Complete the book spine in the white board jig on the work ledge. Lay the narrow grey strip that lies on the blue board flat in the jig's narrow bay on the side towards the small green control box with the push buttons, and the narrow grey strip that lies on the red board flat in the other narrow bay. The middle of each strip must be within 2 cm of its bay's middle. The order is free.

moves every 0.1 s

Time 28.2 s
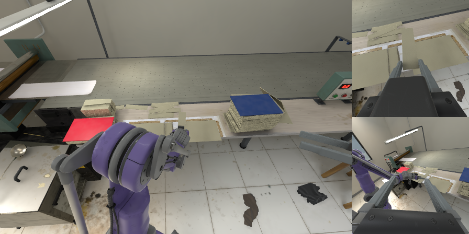C547 R585585312421523557561541568080e550557217 L507676388504568574600500494045e481559285

L482544492499487500500
L489540495499492500500
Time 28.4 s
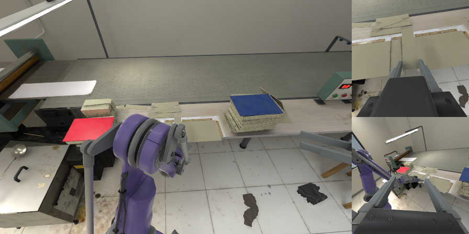C547 R585585312421523557561541568080e550557217 L504686387498568574600500502045e486563294

L495532497
L498521499
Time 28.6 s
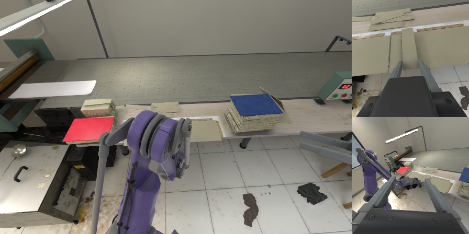C547 R585585312421523557561541568080e550557217 L503692386497568573600500504045e489568301

L499509500
hold
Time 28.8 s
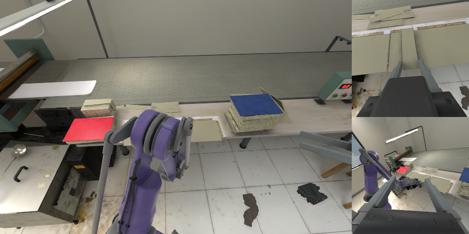C547 R585585312421523557561541568080e550557217 L503693386497568573600500504045e490570304

L500500500
hold
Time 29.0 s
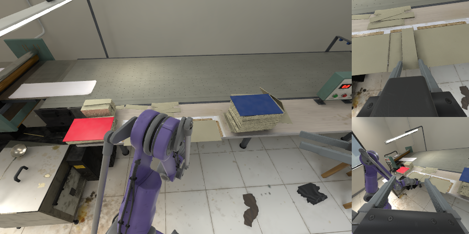C547 R585585312421523557561541568080e550557217 L503693386497568573600500504045e490570304

hold
L500500500500499500500
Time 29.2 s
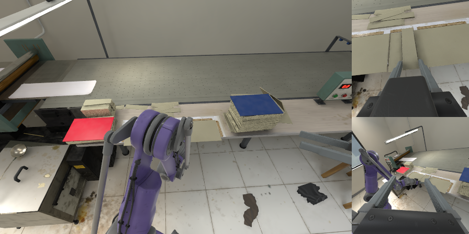C547 R585585312421523557561541568080e550557217 L503693386497568573600500504045e490570304

hold
L501500500500500500500
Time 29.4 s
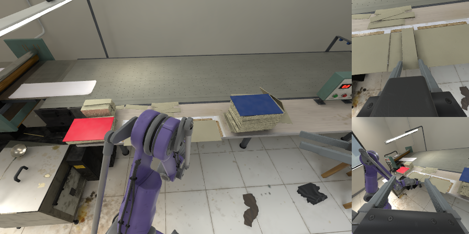C547 R585585312421523557561541568080e550557217 L503693386497568573600500505045e490570304

hold
L500500500
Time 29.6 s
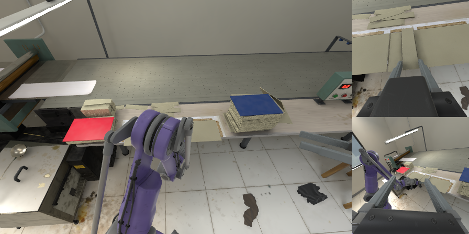C547 R585585312421523557561541568080e550557217 L503693386497568573600500504045e490570304

L499503500
L499506500
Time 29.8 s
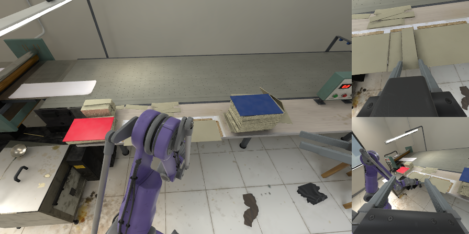C547 R585585312421523557561541568080e550557217 L503694386497568573600500504045e490570304

L500508501500501500500
L500508501
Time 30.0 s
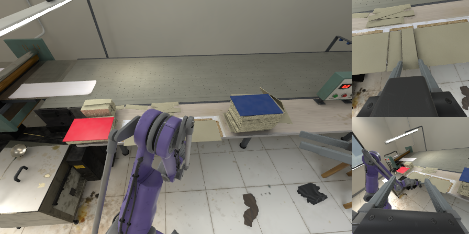C547 R585585312421523557561541568080e550557217 L503696386497568573600500504045e491571306

L500507500
L500505499
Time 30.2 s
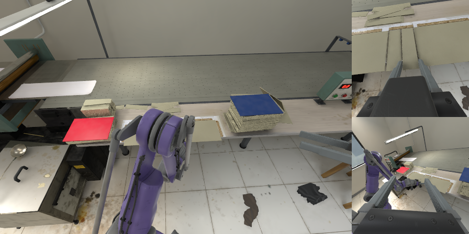C547 R585585312421523557561541568080e550557217 L503697386497568573600500503045e492573308

L500503499
hold
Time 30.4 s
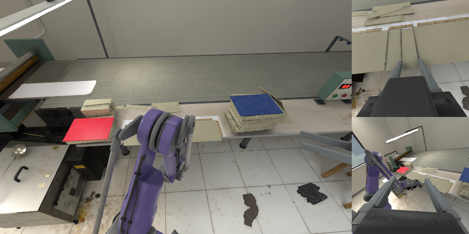C547 R585585312421523557561541568080e550557217 L503697386497568573600500503045e492573308

hold
L500500501500500500518
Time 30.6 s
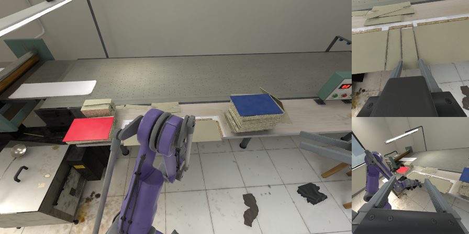C547 R585585312421523557561541568080e550557217 L503697386497568573600500503045e492573308

hold
L500500500
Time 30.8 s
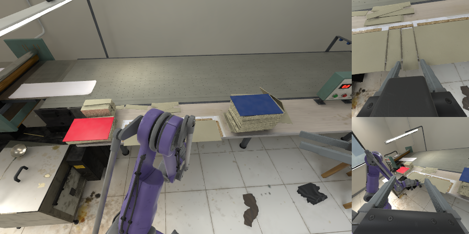C547 R585585312421523557561541568080e550557217 L503697386497568573600500503055e492573308

hold
hold
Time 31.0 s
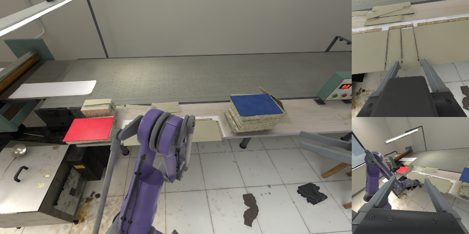C547 R585585312421523557561541568080e550557217 L503697386497568573600500503063e492573308

hold
L500492500
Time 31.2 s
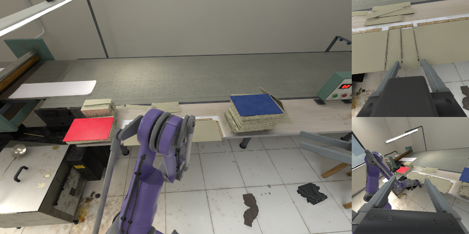C547 R585585312421523557561541568080e550557217 L503697386497568573600500503063e492573308

L500483498499500500500
L500472493496499500500
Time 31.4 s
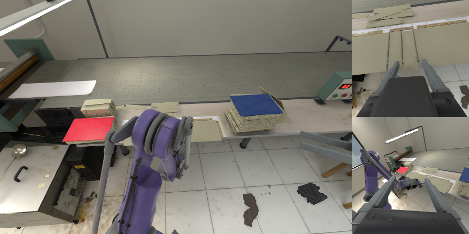C547 R585585312421523557561541568080e550557217 L503693386497569572600500504063e490570304

L500465488493499500500
L501464481491499500500
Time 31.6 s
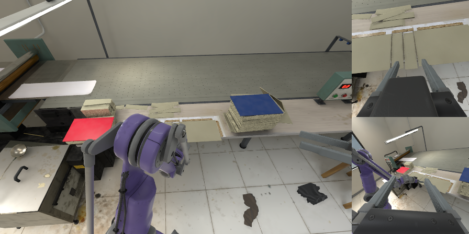C547 R585585312421523557561541568080e550557217 L503685383497574567600500505063e486564294

L501467476490499499500
L501474475492500499500
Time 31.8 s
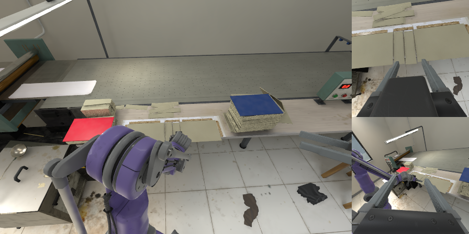C547 R585585312421523557561541568080e550557217 L503678377497579562600500505063e481558282

L501482479494500500500
L501491488
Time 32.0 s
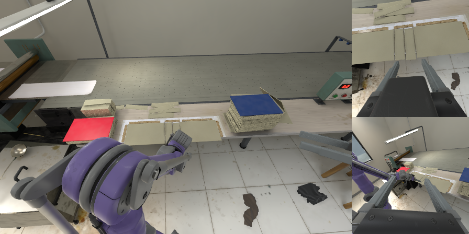C547 R585585312421523557561541568080e550557217 L503675373496581559600501505063e477556274

hold
L500501500
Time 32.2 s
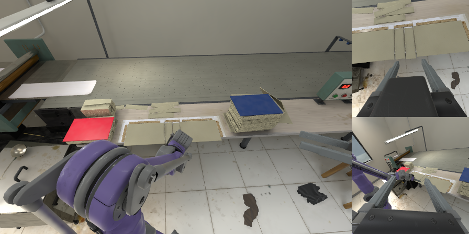C547 R585585312421523557561541568080e550557217 L503674373496581559600501505063e476556273

hold
hold
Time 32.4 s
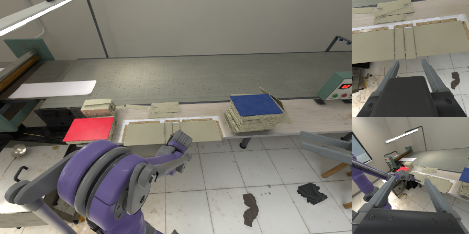C547 R585585312421523557561541568080e550557217 L503675373497581559600501505063e476556273

hold
hold
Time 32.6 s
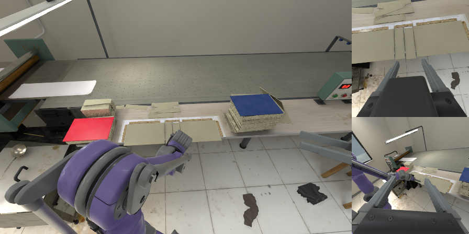C547 R585585312421523557561541568080e550557217 L503675373497581559600501505063e476556273

hold
hold
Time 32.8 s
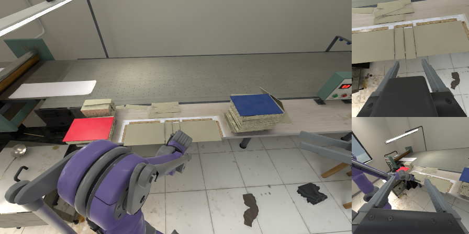C547 R585585312421523557561541568080e550557217 L503675373497581559600501505063e476556273

hold
hold
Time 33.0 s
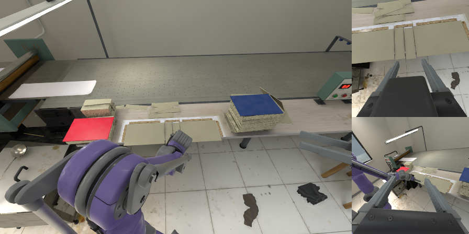C547 R585585312421523557561541568080e550557217 L503675373497581559600501505063e476556273

hold
hold
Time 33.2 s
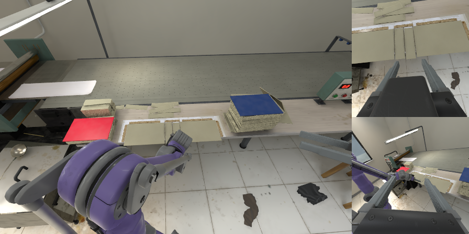C547 R585585312421523557561541568080e550557217 L503675373497581559600501505063e476556273

hold
hold
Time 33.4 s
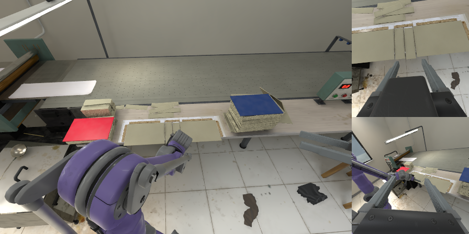C547 R585585312421523557561541568080e550557217 L503675373497581559600501505063e476556273

done
